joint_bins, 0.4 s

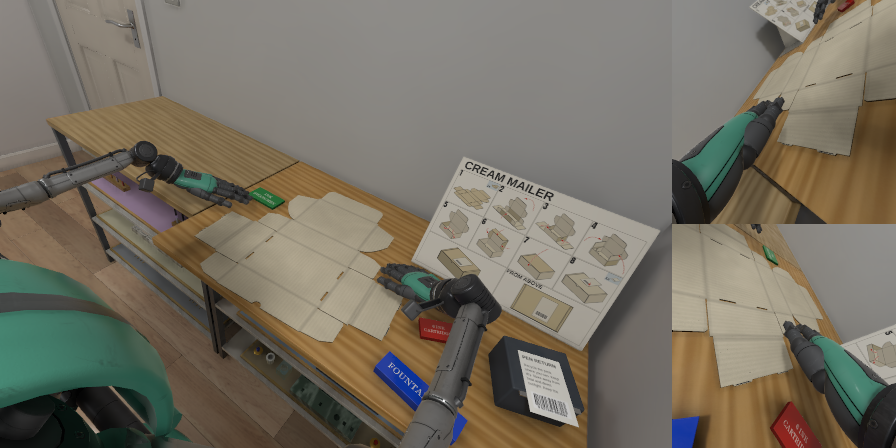R joints 40 34 -21 65 73 -66 -58, 595 -277 786, 6 6 -100, 60 79 9, 30, tips 56 104 74, 27 143 97, 4 153 102, -17 144 97, -40 123 85. L joints 20 36 -8 82 73 -58 -52, 553 286 778, 16 -14 -98, -71 67 -22, 29, tips 55 -104 74, 26 -143 97, 4 -153 102, -18 -145 98, -39 -121 88. Torso joints 256. Base. Camera 103 -330 1354, 70 36 -62, 55 -82 14

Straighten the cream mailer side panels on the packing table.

122 122 128 114 129 139 113 79 128 128 128 128 128 128 128 128 128 128 128 128 128 128 128 123 121 127 114 132 138 109 77 128 128 128 128 128 128 128 128 128 128 128 128 128 128 128 128 128 128 128
